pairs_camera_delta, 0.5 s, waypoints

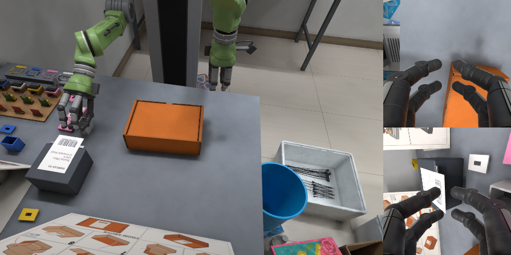R -347 -5 681, -15 99 -7, 7 8 99, 13, tips 19 -16 146, 18 13 145, -18 13 145, -18 -13 145. L 80 -137 714, -3 62 79, 2 79 -62, 15, tips 18 15 147, 18 -15 146, -18 -15 147, -18 16 146. Base. Camera 634, 3 -62 -79

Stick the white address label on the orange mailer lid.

R: position x=-6 y=+28 z=-8 rotation rx=-5.8 ry=-0.9 rz=+0.4 grip=+6 thumb thumb_x=+0 thumb_y=-1 thumb_z=+1 index index_x=+0 index_y=+5 index_z=+2 middle middle_x=+0 middle_y=+4 middle_z=+2 ring ring_x=+0 ring_y=-4 ring_z=+2 | L: position x=+0 y=+0 z=+0 grip=-1 thumb thumb_x=+0 thumb_y=+0 thumb_z=+0 index index_x=+0 index_y=+0 index_z=+0 middle middle_x=+0 middle_y=+0 middle_z=+0 ring ring_x=+0 ring_y=+0 ring_z=+0 | base forward=+0 left=+0 turn_left=+0.0
